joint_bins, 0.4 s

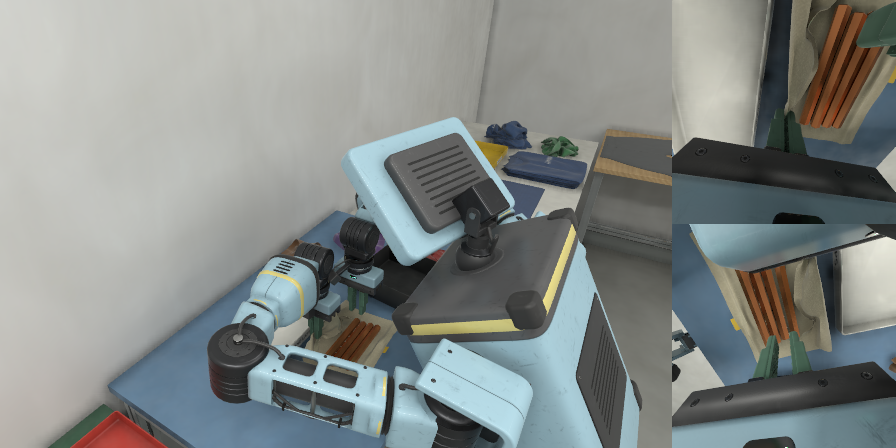R joints 150 19 -110 116 112 -70 -2, 396 -39 85, 0 2 -100, 100 0 0, 17. L joints 126 25 -92 108 95 -90 -7, 451 63 56, 0 1 -100, -100 0 0, 2. Torso joints 364. Base. Camera -28 707 821, 47 -72 -50, -84 -54 -1

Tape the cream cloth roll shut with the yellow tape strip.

117 128 118 108 121 130 108 41 129 128 129 129 129 127 128 0 127 128 128 128
